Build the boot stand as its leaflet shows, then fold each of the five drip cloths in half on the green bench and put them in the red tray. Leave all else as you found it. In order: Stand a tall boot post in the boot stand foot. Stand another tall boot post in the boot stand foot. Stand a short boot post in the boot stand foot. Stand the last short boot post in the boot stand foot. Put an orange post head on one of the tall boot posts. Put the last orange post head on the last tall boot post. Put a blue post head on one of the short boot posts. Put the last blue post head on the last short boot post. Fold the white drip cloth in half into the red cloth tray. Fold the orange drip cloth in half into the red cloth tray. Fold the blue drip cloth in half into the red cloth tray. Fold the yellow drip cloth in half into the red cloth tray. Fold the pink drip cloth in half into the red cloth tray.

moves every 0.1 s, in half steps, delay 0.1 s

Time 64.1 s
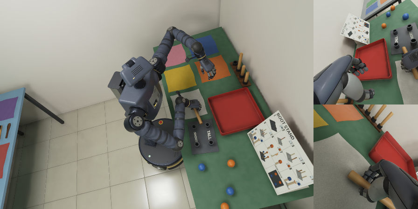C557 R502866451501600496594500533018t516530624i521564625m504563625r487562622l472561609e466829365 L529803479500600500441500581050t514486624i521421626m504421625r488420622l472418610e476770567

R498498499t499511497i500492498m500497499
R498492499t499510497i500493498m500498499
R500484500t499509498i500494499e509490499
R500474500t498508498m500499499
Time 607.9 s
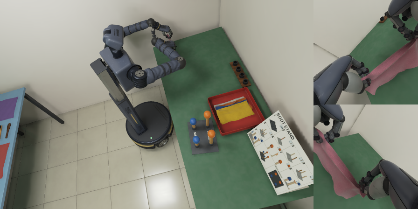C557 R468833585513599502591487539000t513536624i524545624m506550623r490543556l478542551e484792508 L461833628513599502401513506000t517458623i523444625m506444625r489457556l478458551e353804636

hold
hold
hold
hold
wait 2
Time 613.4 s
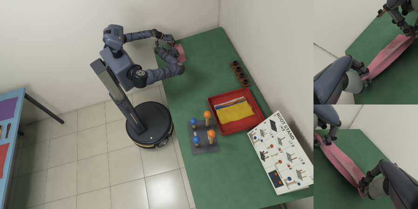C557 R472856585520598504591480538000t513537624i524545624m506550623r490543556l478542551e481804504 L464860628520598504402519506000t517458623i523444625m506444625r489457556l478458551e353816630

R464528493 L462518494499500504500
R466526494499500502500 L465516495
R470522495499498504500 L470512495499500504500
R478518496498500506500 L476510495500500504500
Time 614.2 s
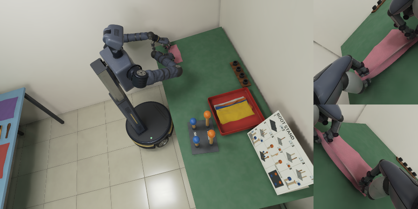C557 R460865583515599503591485538000t513536624i524545624m506550623r490543556l478542551e476812506 L453865627515599503401514506000t516458623i523444625m506444625r489457556l478458551e343814630

hold
L500498500
hold
hold
L497502501496500500500t500495498i500502499m500502498r500501502l500501501
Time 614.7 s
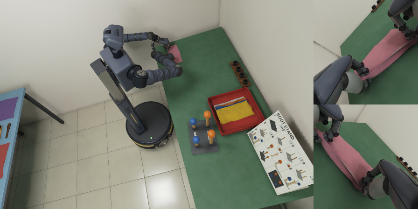C557 R460866583514599503592486538000t513537624i524545624m506550623r490543556l478542551e476811506 L453866626514599503401514506000t516458623i523444625m506444625r489457556l478458551e343814630

L495502502492500499500t499509501i500493500m500492500r500501503l501502505
L493502502t499518502i500486501m500485501r500502508l501503506
L491500501t498520502i500485501m500485501l501502507
L492498499i500491501m500491501
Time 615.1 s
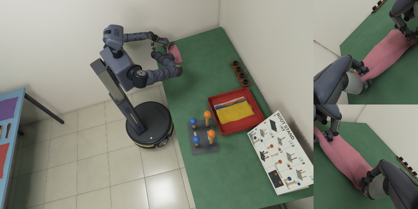C557 R460866583514599502592486538000t513537624i524545624m506550623r490543556l478542551e476811506 L452866627514599499401514505012t516465624i523438625m506437625r490458560l478460555e342814630

L494498500t500505500i500497500r500501503l500500502
L494496500r500500502l500500501
L494492500499500502500r500501501
L494486498500500504500
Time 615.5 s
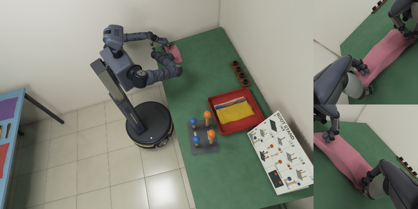C557 R460866583514599502591486538000t513537624i524545624m506550623r490543556l478542551e476811506 L450866627514599499401514505034t515478625i523429626m506428626r490460565l478461559e340813631

L496480499502500507500
L498476499501500509500
L503476499501500509500
L503486499500502506500
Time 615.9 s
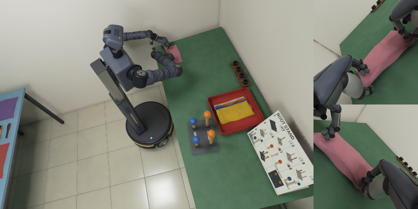C557 R460866583514599502591486538000t513537624i524545624m506550623r490543556l478542551e476811506 L449862627510600500401510505034t515478624i523429626m506428626r490460566l478461559e341811632

hold
hold
hold
L501504498501498503500
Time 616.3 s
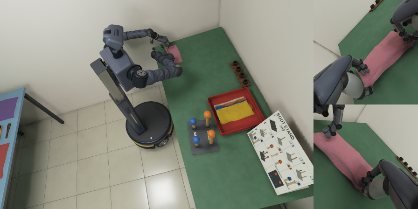C557 R460866583514599502591486538000t513537624i524545624m506550623r490543556l478542551e476811506 L449860627507600499400507506034t515478624i523429626m506428626r490460566l478461559e342811632

L503510499500496506500
L505516498499494508500
L505518498501494509500
L503518497
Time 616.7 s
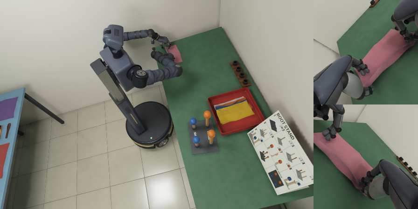C557 R460866583514599502591486538000t513537624i524545624m506550623r490543556l478542551e476811506 L450863626502600499400503503034t515478624i523429626m506428626r490460566l478461559e344812632

L501514498
L500512500
L500508500
hold
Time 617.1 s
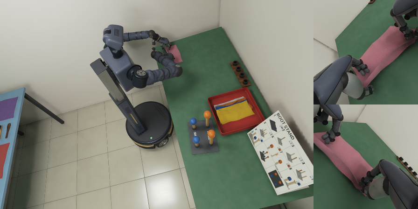C557 R460866583514599502591486538000t513537624i524545624m506550623r490543556l478542551e476811506 L450865626501600500400501502034t515478624i523429626m506428626r490460566l478461559e346813631

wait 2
Lt500495500i500506500m500506500
hold
Lt500495500i500506500m500506500
Lt500495500i500506500m500506500
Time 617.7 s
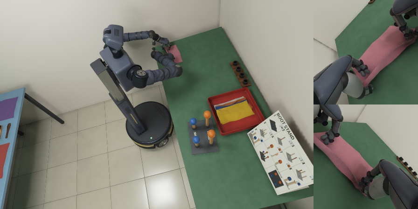C557 R460866583514599502591486538000t513537624i524545624m506550623r490543556l478542551e476811506 L450866626501600500400501502027t515474624i523433626m506433626r490460566l478461559e346814631

Lt500496500i500506500m500506500
Lt500496500i500506500m500506500
Lt500496500i500506500m500506500
Lt500495500i500506500m500506500
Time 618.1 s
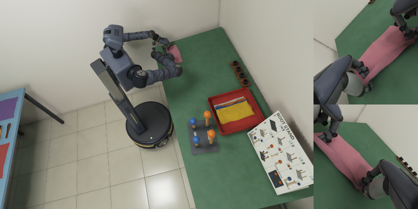C557 R460866583514599502591486538000t513537624i524545624m506550623r490543556l478542551e476811506 L450866626501600500400501502015t515469625i524440626m506439626r490460566l478461559e346813631

Lt499495500i500507500m500506500
Lt499495500i500507499m500506499
Lt500495500i500507499m500506499
Lt500495500i500506499m500506500
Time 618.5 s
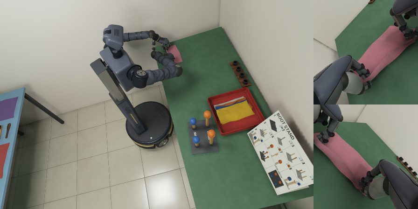C557 R460866583514599502591486538000t513537624i524545624m506550623r490543556l478542551e476811506 L450866626501600500400501502002t515464625i524447626m506447626r490460566l478461559e346813631

Lt500494500i500505499m500505500
Lt500492499m500505499
Lt500491498i499504499m500504498
Lt501483495i497507498m499508496r500499498l501500498
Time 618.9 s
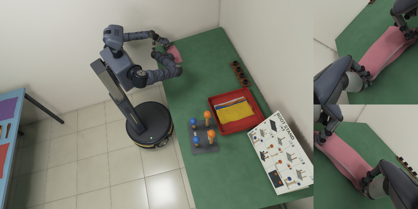C557 R460866583514599502591486538000t513537624i524545624m506550623r490543556l478542551e476811506 L450866626501600500400501502000t515464626i525451626m506449627r490460566l478461559e346813631

Lt502477492i496510496m499511494r500500497
Lt502476491m499512494l501499497
Lr500500497l501499497
Li496510496r500500497
Ll500500498
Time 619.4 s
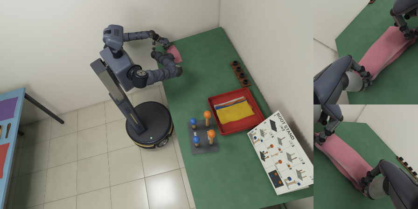C557 R460866583514599502591486538000t513537624i524545624m506550623r490543556l478542551e476811506 L450866626501600500400501502000t516463626i525451625m509449627r490460563l479460556e346813631

Lr500499497l500500498
Ll500500498
R500498500 L500500500r500499497l500499498
R500496500 L500498500l500499498
R503494499501500498500 L502494501501500498500r500499498
